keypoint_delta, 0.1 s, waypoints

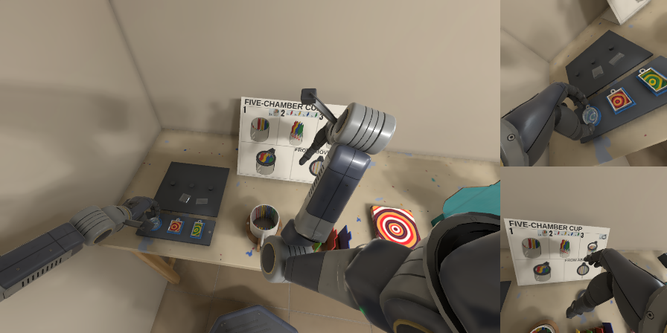R 167 420 404, -31 93 20, 59 2 81, 96, tips 15 -12 123, 21 106 124, 4 106 125, -13 107 122, -28 104 102. L -321 670 316, 0 100 0, -12 0 -99, 40, tips 15 -19 125, 24 -74 125, 7 -74 126, -10 -41 65, -21 -38 59. Base. Camera 1517, 0 78 63, 100 0 0

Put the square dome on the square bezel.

R500500500500500500500500500 L503486502500500500502498509t500500500i500500500m500500500r500500501l500499501 B500500500
